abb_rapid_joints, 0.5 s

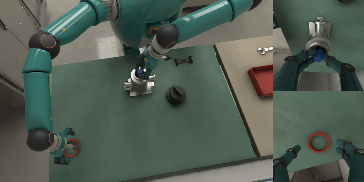R joints -58 131 51 53 -51 74 -166, 491 -601 51, 0 0 -100, 86 -52 0, 93, tips 0 -56 145, 12 55 147, -12 55 146. L joints 138 25 -86 92 -57 60 75, 343 -199 158, -12 -33 -93, 96 -27 -3, 15, tips 0 17 145, 12 -14 146, -12 -15 146. Torso joints 416. Base. Camera 681 -364 833, -36 15 -92, 41 91 -1
T_ROB_R: MoveAbsJ [-58.2,131.2,50.7,53.0,-51.1,73.5,-166.3], vmax, fine, tool0;
T_ROB_R: g_MoveTo 93.5;
T_ROB_R: Set_thumb [0.0,-56.0,145.2];
T_ROB_R: Set_index [11.5,54.5,146.6];
T_ROB_R: Set_middle [-11.5,54.5,146.5];
T_ROB_L: MoveAbsJ [138.1,25.1,-86.3,92.4,-57.2,60.0,75.3], vmax, fine, tool0;
T_ROB_L: g_MoveTo 14.8;
T_ROB_L: Set_thumb [0.0,17.3,144.8];
T_ROB_L: Set_index [11.5,-14.4,146.1];
T_ROB_L: Set_middle [-11.5,-14.7,146.2];
Set_torso [415.5];
Set_base [0.0,0.0,0.0];

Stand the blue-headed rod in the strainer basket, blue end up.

T_ROB_R: g_MoveTo 94.0;
T_ROB_R: Set_thumb [0.0,-55.4,145.2];
T_ROB_R: Set_index [11.5,54.5,146.5];
T_ROB_R: Set_middle [-11.5,54.9,146.4];
T_ROB_L: MoveAbsJ [138.3,25.2,-86.2,92.4,-57.1,60.2,75.3], vmax, fine, tool0;
T_ROB_L: g_MoveTo 20.2;
T_ROB_L: Set_thumb [0.0,20.8,145.1];
T_ROB_L: Set_index [11.5,-17.7,146.2];
T_ROB_L: Set_middle [-11.5,-18.1,146.4];
Set_base [-0.1,0.0,0.0];
